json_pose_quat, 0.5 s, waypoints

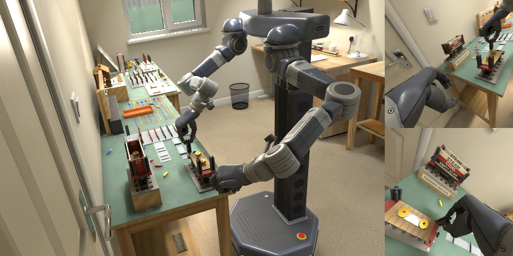R 452 104 136, 0 1 -100, 100 -2 0, 3, tips 15 33 124, 16 59 125, 7 45 63, -10 42 56, -22 42 51. L 431 469 142, 5 -40 -92, -83 49 -25, 29, tips 16 -24 124, 23 -69 125, 6 -69 125, -10 -40 66, -22 -39 59. Base. Camera 692 1175 719, -22 -87 -43, -95 29 -11
{"right": {"position": [0.452, 0.104, 0.136], "rotation": [0.003, -0.714, -0.700, -0.002], "gripper": 0.003, "thumb": [0.015, 0.033, 0.124], "index": [0.016, 0.059, 0.125], "middle": [0.007, 0.045, 0.063], "ring": [-0.010, 0.042, 0.056], "little": [-0.022, 0.042, 0.051]}, "left": {"position": [0.431, 0.469, 0.142], "rotation": [0.077, 0.469, -0.859, 0.190], "gripper": 0.029, "thumb": [0.016, -0.024, 0.124], "index": [0.023, -0.069, 0.125], "middle": [0.006, -0.069, 0.125], "ring": [-0.010, -0.040, 0.066], "little": [-0.022, -0.039, 0.059]}, "base": [0.000, 0.000, 0.000]}

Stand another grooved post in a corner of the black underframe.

{"right": {"position": [0.452, 0.103, 0.122], "rotation": [0.004, -0.724, -0.690, -0.002], "gripper": 0.000, "thumb": [0.016, 0.046, 0.120], "index": [0.018, 0.047, 0.121], "middle": [0.007, 0.044, 0.063], "little": [-0.021, 0.041, 0.051]}, "left": {"position": [0.431, 0.468, 0.141], "thumb": [0.017, -0.024, 0.124], "index": [0.023, -0.068, 0.125], "little": [-0.021, -0.039, 0.059]}}
